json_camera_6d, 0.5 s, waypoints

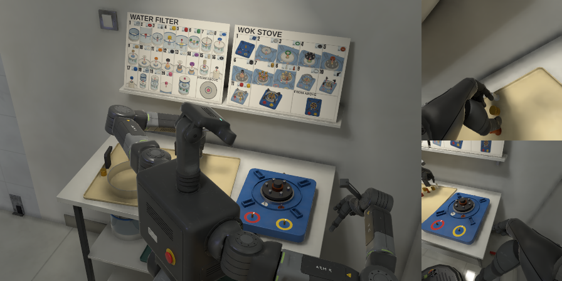R 405 254 1615, -50 67 56, 36 -42 83, 96, tips 15 -12 123, 21 106 124, 4 106 125, -13 107 122, -28 104 102. L -41 45 2137, 0 83 56, -10 56 -82, 24, tips 15 -20 124, 15 -74 126, 7 -43 74, -10 -40 66, -21 -39 60. Base. Camera 1309, 0 -83 -56
{"right": {"position": [0.405, 0.254, 1.615], "rotation": [-0.788, -0.615, 0.033, 0.364, -0.422, 0.831], "gripper": 0.096, "thumb": [0.015, -0.012, 0.123], "index": [0.021, 0.106, 0.124], "middle": [0.004, 0.106, 0.125], "ring": [-0.013, 0.107, 0.122], "little": [-0.028, 0.104, 0.102]}, "left": {"position": [-0.041, 0.045, 2.137], "rotation": [0.995, 0.054, -0.089, -0.104, 0.556, -0.825], "gripper": 0.024, "thumb": [0.015, -0.020, 0.124], "index": [0.015, -0.074, 0.126], "middle": [0.007, -0.043, 0.074], "ring": [-0.010, -0.040, 0.066], "little": [-0.021, -0.039, 0.060]}, "base": [0.000, 0.000, 0.000]}

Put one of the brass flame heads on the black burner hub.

{"right": {"position": [0.405, 0.254, 1.615], "rotation": [-0.788, -0.615, 0.033, 0.364, -0.422, 0.831], "gripper": 0.096, "thumb": [0.015, -0.012, 0.123], "index": [0.021, 0.106, 0.124], "middle": [0.004, 0.106, 0.125], "ring": [-0.013, 0.107, 0.122], "little": [-0.028, 0.104, 0.102]}, "left": {"position": [-0.069, 0.056, 2.172], "rotation": [1.000, 0.008, -0.010, -0.013, 0.562, -0.827], "gripper": 0.024, "thumb": [0.015, -0.020, 0.124], "index": [0.015, -0.074, 0.125], "middle": [0.007, -0.043, 0.073], "ring": [-0.010, -0.040, 0.066], "little": [-0.022, -0.039, 0.059]}, "base": [0.000, 0.000, 0.000]}
